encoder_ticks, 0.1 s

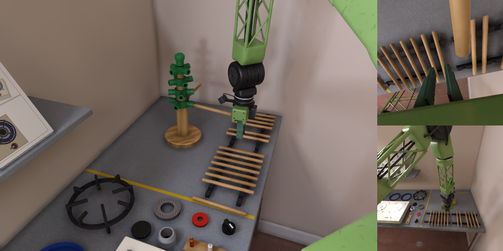R joints 5 54 123 -1 3 -47, 716 -55 88, 0 0 -100, 67 -74 0, 21. Torso joints 871. Base. Camera 24 465 688, 76 -35 -54, -43 -90 -3
2103,2665,3444,2041,2082,1518,21,871,0,0,2048

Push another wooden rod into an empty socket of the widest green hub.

2109,2699,3441,2019,2052,1533,21,871,0,0,2048
